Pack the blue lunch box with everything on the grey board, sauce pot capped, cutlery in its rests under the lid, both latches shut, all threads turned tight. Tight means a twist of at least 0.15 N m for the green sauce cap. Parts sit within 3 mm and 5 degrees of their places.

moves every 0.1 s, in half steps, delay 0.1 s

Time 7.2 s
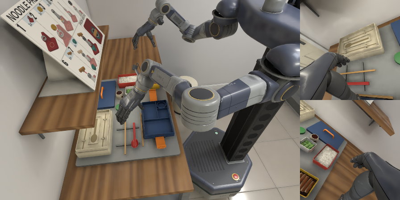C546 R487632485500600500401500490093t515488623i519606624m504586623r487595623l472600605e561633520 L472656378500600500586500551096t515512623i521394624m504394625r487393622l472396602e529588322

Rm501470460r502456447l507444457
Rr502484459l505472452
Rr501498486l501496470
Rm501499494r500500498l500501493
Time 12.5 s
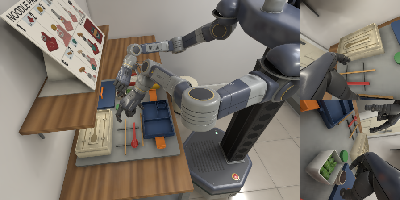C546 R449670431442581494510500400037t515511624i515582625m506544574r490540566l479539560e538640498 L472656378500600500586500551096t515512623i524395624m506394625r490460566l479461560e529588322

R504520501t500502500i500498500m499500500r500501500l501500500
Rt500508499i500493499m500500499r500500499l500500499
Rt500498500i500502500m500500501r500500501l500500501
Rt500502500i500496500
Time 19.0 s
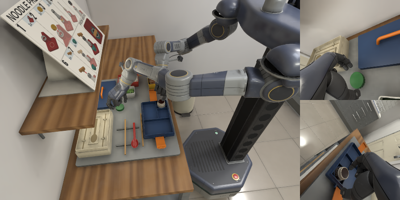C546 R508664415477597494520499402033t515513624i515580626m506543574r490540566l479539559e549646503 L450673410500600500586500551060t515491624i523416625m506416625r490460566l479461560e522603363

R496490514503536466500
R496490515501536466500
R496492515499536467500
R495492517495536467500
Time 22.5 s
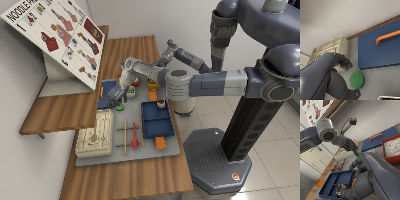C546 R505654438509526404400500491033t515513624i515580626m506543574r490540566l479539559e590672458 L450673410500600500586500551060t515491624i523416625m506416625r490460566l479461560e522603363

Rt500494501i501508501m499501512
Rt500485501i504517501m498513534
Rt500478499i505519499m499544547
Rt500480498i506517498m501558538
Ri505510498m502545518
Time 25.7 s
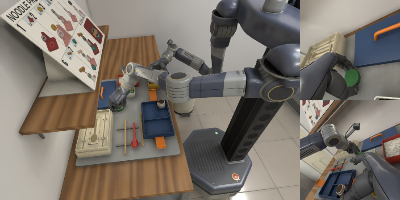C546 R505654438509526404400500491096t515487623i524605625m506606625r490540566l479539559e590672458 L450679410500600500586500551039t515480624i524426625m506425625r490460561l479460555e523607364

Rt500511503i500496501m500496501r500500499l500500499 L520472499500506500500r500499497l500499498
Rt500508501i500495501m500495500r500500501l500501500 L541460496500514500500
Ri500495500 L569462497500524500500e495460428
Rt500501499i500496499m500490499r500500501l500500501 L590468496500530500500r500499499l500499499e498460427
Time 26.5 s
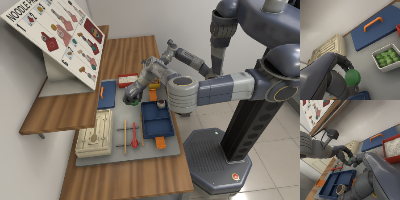C546 R505654438509526404400500491081t515499625i523595625m506595625r490540566l478539560e590672458 L475668409499600500597501524039t515480624i524426625m506425625r490458557l478459551e522595342

Rt500504500i500495500m500495500 L599476500500534500500e513476457
Rt500504500i500495500e498508510 L598480497498534498500e512480463
Rt500504500 L593482499500532498500e511482467
Ri500498500 L577496500500526498500e507492479
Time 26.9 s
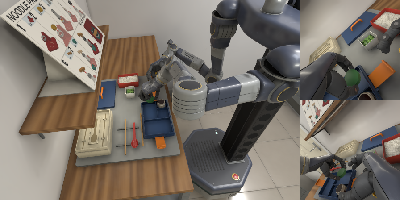C546 R505654438509526404400500491069t515504625i523588625m506588625r490540566l478539560e590673458 L496663409499600500600501498039t515480624i524426625m506425625r490458556l478458551e525591332

Rt501508500i500496500m500496500r500500498l501500498 L551514498500518500500e504504490
Rt500502500i500499500m500499500r500500499l501500500 L526518500500510500500
Rt500499500i501500500m501500500 L510510502
Rt500497500r500500501l500500501 L504502501500500498500
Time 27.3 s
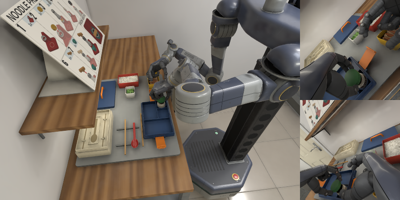C546 R505654438509526404400500491059t515510625i523584625m506584625r490540565l479539559e590672458 L508665409499600500599501483039t515480624i524426625m506425625r490458556l478458551e526590330

hold
Ri500501500m500501500
L502504498
L500514500
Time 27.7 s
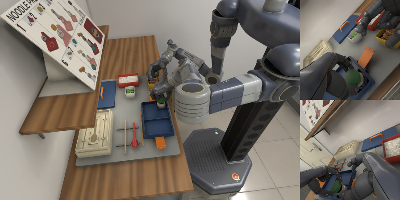C546 R505654438509526404400500491064t515507625i524586625m507586625r490540566l479539560e590672458 L508665409500600500599500483039t515480624i524426625m506425625r490458556l478458551e526591329

L500518500
L500516500
L502514500
L502514500
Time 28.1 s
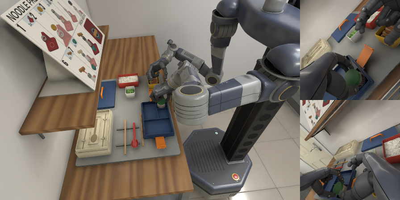C546 R505654438509526404400500491064t515507625i524586625m507586625r490540566l479539560e590672458 L508669409500600500599500483039t515480624i524426625m506425625r490458556l478458551e526593330

L502510498
L502508498498498500500
hold
hold
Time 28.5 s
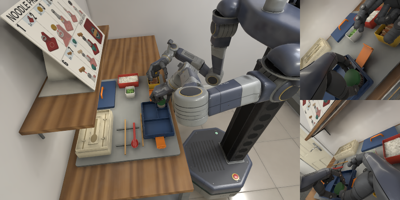C546 R505654438509526404400500491064t515507625i524586625m507586625r490540566l479539560e590672458 L508670409500600500599500484039t515480624i524426625m506426625r490458556l478458551e525594330

L502506498500526500500e508486477
Re499502504 L502508498500554500500
L503508496500576498500
L505508497498588498500e528452454
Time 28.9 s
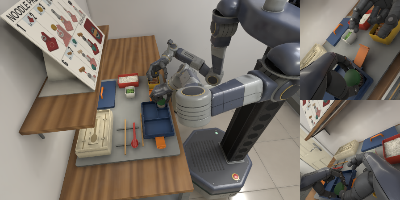C546 R505654438509526404400500491064t515507625i524586625m507586625r490540566l479539560e590672458 L508670409499600500594501465039t516480624i524427625m506426624r490458556l478458551e527591326

L505508497500572500500e520450477
L505506497500548500500e511460496
L505506497500536498500
L505508497500534498500
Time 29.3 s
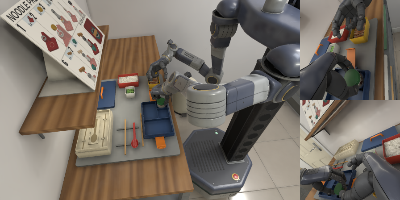C546 R505654438509526404400500491064t515507625i524586625m507586625r490540566l479539560e590672458 L508670409499600500564500423039t516480624i524426625m506426624r490458556l478458551e532581320

L505508497500534500500
L503506496498534500500e498488510
L500506498498536500500
L500506498500538500500
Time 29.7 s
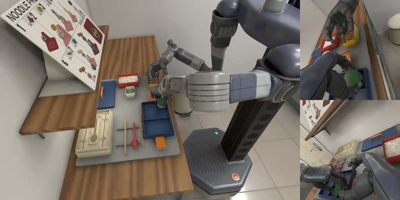C546 R505654438509526404400500491064t515507625i524586625m507586625r490540566l479539560e590672458 L508670409500600500543500410039t516480624i524426625m506426624r490458556l478458551e532574323

L503506496500538500500
L503506496500538500500
L502506498500540500500e500564490
L504506499498556500500t499480496r500499500
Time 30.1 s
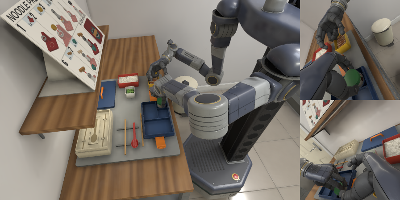C546 R505654438509526404400500491064t515507625i524586625m507586625r490540566l479539560e590672458 L508670409499600500516500401039t517480624i524426625m506426624r490458556l478458551e533589315

L504506499498576500500e486572522
L502506498500588498500
L502506498500596500500e469542568
L502506498500600500500
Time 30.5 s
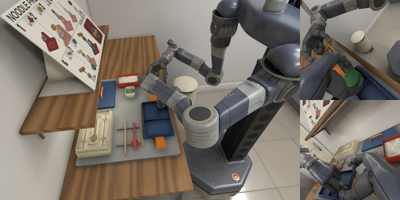C546 R505654438509526404400500491064t515507625i524586625m507586625r490540566l479539560e590672458 L508670409500600500465500406039t515480624i524427625m506426625r490457556l478458551e530603319

L502506498498602500500e466506596
L502506498498602500500
L502504498500602500500e477496608
L502506498500602500500
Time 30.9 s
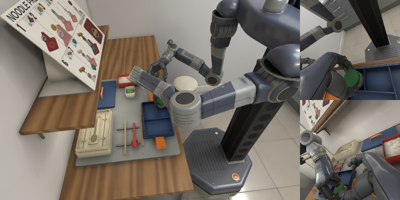C546 R505654438509526404400500491064t515507625i524586625m507586625r490540566l479539560e590672458 L508670409500600500410500456039t515480624i524427625m506426625r490457556l478458551e523605339

L504506499498602500500e495486596
L504504499498592500500t502480496i499508499m500508499
L502504500500576500500
L502504498500552500500
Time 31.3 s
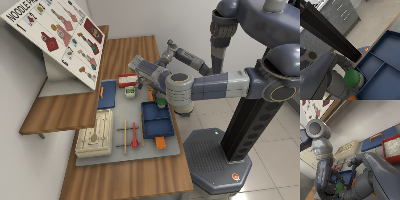C546 R505654438509526404400500491064t515507625i524586625m507586625r490540566l479539560e590672458 L508670409500600500404500527039t515481624i524427625m506426625r490457556l478458551e522602358

hold
hold
L502504498500502500500
hold
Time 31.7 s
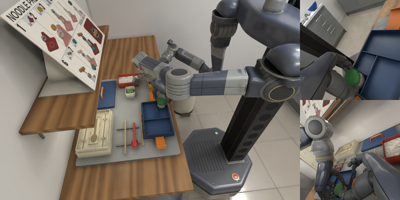C546 R505654438509526404400500491064t515507625i524586625m507586625r490540566l479539560e590672458 L508670409500600500412500548039t516480624i524426625m506426625r490457556l478458551e522602362

hold
R501492508 L502480498
R499486518 L502454498e499470494
R500488514 L502430500500496502500i499509498m499510497e499458494
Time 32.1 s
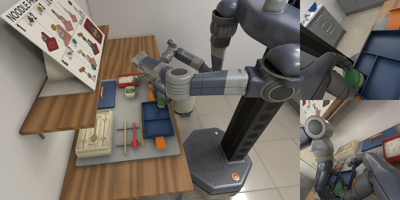C546 R505653439509526404400500491064t515507625i524586625m507586625r490540566l479539560e590672459 L508669409501600500413500549039t516480624i524426625m506425626r490457556l478458551e522601362

L504422503500486502500e500462488
L502434511500456500500e498480486
L499454520500426500500e501494470
L498474524500410500500e499502457
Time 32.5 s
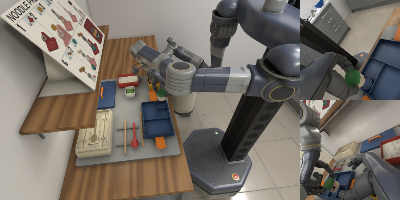C546 R505652441509526404400500491064t515507625i524586625m507586625r490540566l479539560e590672463 L508654411500600500406500534039t516480624i524426625m506426625r490457556l478458551e522594359

L500486524500406498500e501502443
L500492524502404500500e503502432
L500494526502404500500e508498426
L500494522502404500500e512494423
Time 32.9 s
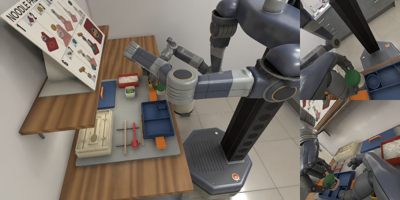C546 R504652441509526404400500491064t515507625i524586625m507586625r490540566l479539560e590672462 L507650416500600500406499465039t516480624i524426625m506426625r490457556l478458551e522594348

L501494518500404500500e519488420
L502494514502404500500e522476427
L503498509502406502500e527458433
L501500504502408502500t500481495e528438452
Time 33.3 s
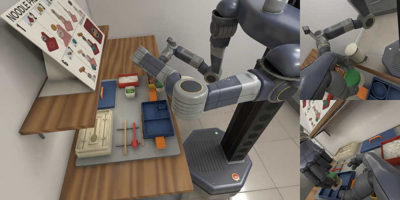C546 R504652441509526404400500491064t515507625i524586625m507586625r490540566l479539560e590672462 L507649421500600499453500412039t516480624i524426625m506426625r490457556l478458551e525590331

L502500500502410500500
L504498499500418500500
L504498501500440500500
L504498503502472500500
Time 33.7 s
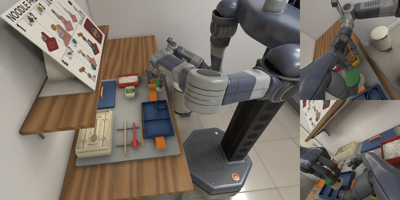C546 R505652441509526404400500491064t515507625i524586625m507586625r490540566l479539560e590672462 L507649421500600499518499402039t515480624i524426625m506425625r490457556l478458551e532572326

hold
hold
hold
hold
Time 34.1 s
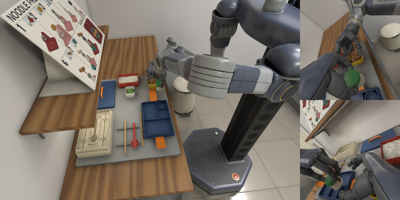C546 R504652441509526404400500491064t515507625i524586625m507586625r490540566l479539560e590672462 L507649422500600500530500405039t515480624i524426625m506425625r490457556l478458551e533567328

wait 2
L502500498
R502498500
hold
R504500501
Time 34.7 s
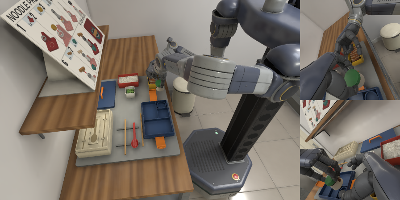C546 R505652441509526404400500491064t515507625i524586625m507586625r490540566l479539560e590672463 L507649421500600500530500405039t515480624i524426625m506425625r490457556l478458551e533567328

hold
hold
Le497514495
Le491540482
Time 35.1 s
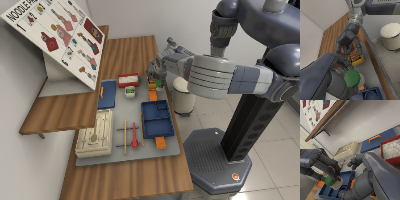C546 R505652441509526404400500491064t515507625i524586625m507586625r490540566l479539560e590672462 L507649421500600500530500405039t515480624i524426625m506425625r490457556l478458551e533567327

Le488560476
Le488570476
Le489576480
Le490580484
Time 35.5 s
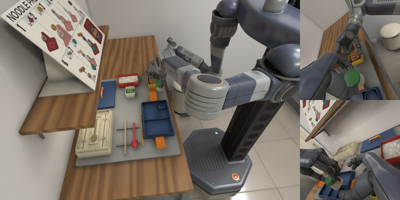C546 R505652441509526404400500491064t515507625i524586625m507586625r490540566l479539560e590672462 L507649421500600500530500405039t515480624i524426625m506425625r490457556l478458551e531578323

Le494582489
Le495582493
Lt502481496i498509498m501510497e498568502
Re497500504
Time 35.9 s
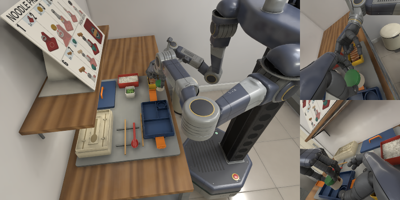C546 R505652441509526404400500491064t515507625i524586625m507586625r490540566l479539560e590672462 L507649421500600500530500405039t515480624i524426625m506425625r490457556l478458551e530596320

Le500508502
hold
hold
L502498500500496502500
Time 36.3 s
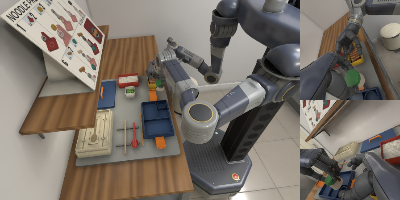C546 R505652441509526404400500491064t515507625i524586625m507586625r490540566l479539560e590672462 L507649421500600500530500405039t515480624i523426625m507426625r490457556l478458551e530600320

L502498500500476502500
L502498500500454500500
Re500500502 L502498500500436500500e491502519
L502500500498422500500
